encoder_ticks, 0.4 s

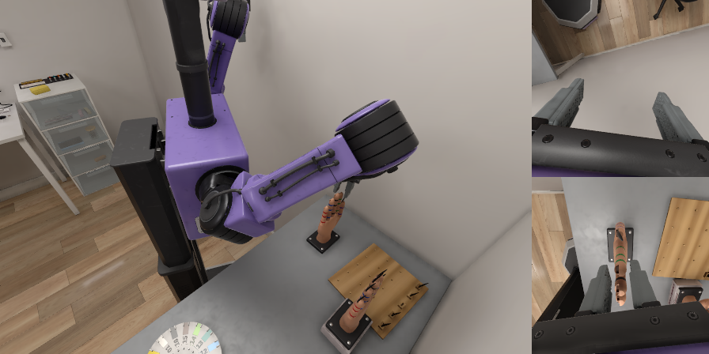R joints 135 18 43 107 111 67 6, 456 -81 246, 0 0 -100, 57 -82 0, 27. L joints 161 -17 -82 91 68 -128 -31, 250 500 597, 0 0 -100, 0 100 0, 94. Torso joints 784. Base. Camera 45 -566 816, 22 72 -66, 96 -28 1
3581,2252,2540,3266,3315,2807,2113,27,3879,1854,1113,3083,2817,589,1693,94,784,0,0,2048

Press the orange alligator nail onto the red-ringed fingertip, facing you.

3629,2367,2476,3264,3310,2822,2039,31,3879,1852,1115,3084,2819,588,1696,94,784,0,0,2048
